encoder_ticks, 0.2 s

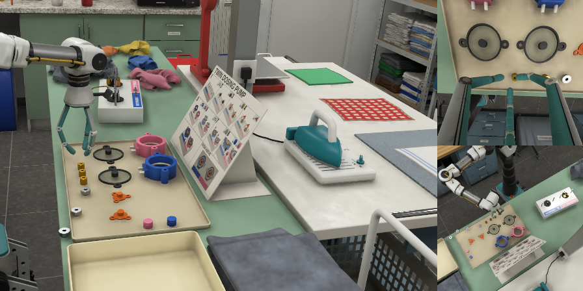R joints 69 91 -82 113 -95 77 -32, 356 -431 62, 0 0 -100, -58 -81 0, 32, tips 0 -22 199, 19 11 199, -19 11 200. Torso joints 414. Base. Camera 61 -1924 752, 41 82 -40, 91 -42 7
2836,3087,1110,3330,966,2923,1679,32,0,-22,199,19,11,199,-19,11,200,414,0,0,2048

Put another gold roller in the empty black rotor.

2813,3099,1093,3318,954,2885,1652,32,0,-22,199,19,11,199,-20,11,200,414,0,0,2048
